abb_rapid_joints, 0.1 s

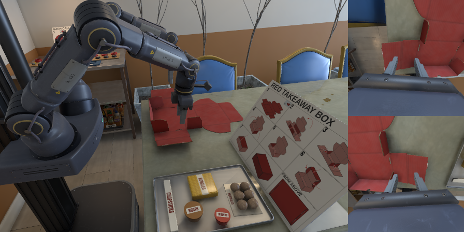R joints -8 49 9 80 -20 63 23, 525 -77 133, -10 13 -99, 5 -99 -13, 45. L joints 26 43 21 74 -28 70 1, 533 323 134, -9 -15 -98, 0 -99 15, 45. Torso joints 495. Base. Camera 421 -770 571, 9 85 -52, 99 -14 -5
T_ROB_R: MoveAbsJ [-7.7,48.8,8.8,79.5,-19.6,62.5,22.7], vmax, fine, tool0;
T_ROB_R: g_MoveTo 44.5;
T_ROB_L: MoveAbsJ [26.0,42.9,20.6,74.2,-27.6,70.2,1.1], vmax, fine, tool0;
T_ROB_L: g_MoveTo 45.3;
Set_torso [494.9];
Set_base [0.0,0.0,0.0];

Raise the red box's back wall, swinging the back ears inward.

T_ROB_R: MoveAbsJ [-10.8,57.0,9.2,66.4,-18.8,71.6,22.0], vmax, fine, tool0;
T_ROB_L: MoveAbsJ [20.1,50.2,19.7,64.1,-28.1,76.0,3.3], vmax, fine, tool0;
Set_base [-0.1,0.1,0.0];
